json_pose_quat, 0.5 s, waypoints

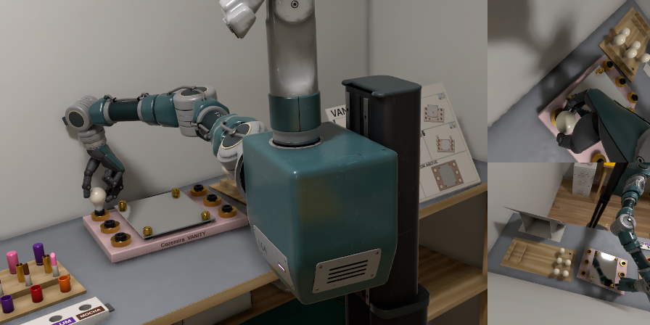R 282 -757 93, 40 16 -90, -84 -34 -43, 41, tips 16 17 124, 24 73 126, 6 74 126, -10 43 56, -22 42 51. Base. Camera 414 821 677, -30 -90 -32, -94 34 -7
{"arm": {"position": [0.282, -0.757, 0.093], "rotation": [0.184, -0.808, 0.546, -0.123], "gripper": 0.041, "thumb": [0.016, 0.017, 0.124], "index": [0.024, 0.073, 0.126], "middle": [0.006, 0.074, 0.126], "ring": [-0.010, 0.043, 0.056], "little": [-0.022, 0.042, 0.051]}, "base": [0.000, 0.000, 0.000]}

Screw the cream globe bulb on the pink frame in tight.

{"arm": {"position": [0.283, -0.758, 0.093], "rotation": [0.222, -0.966, 0.126, -0.027], "gripper": 0.059, "thumb": [0.016, 0.009, 0.124], "index": [0.024, 0.082, 0.126], "middle": [0.006, 0.083, 0.126], "ring": [-0.010, 0.041, 0.064], "little": [-0.022, 0.040, 0.056]}}
